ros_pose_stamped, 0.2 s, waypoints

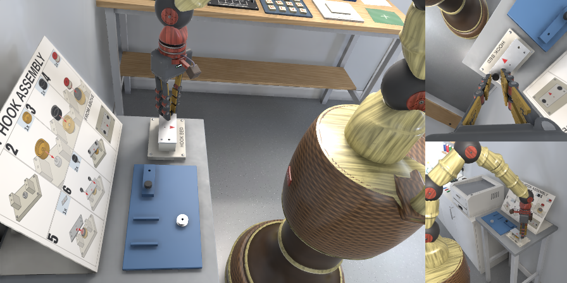R 584 -35 78, 0 0 -100, 63 78 0, 24. Camera 478 633 658, -3 -70 -71, -99 -9 13
pose: {position: {x: 0.5835, y: -0.0347, z: 0.0783}, orientation: {x: 0.335, y: 0.942, z: 0.000, w: 0.000}}
gripper: {position: 0.0243}

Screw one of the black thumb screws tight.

pose: {position: {x: 0.5839, y: -0.0348, z: 0.0784}, orientation: {x: 0.092, y: 0.996, z: 0.000, w: -0.001}}
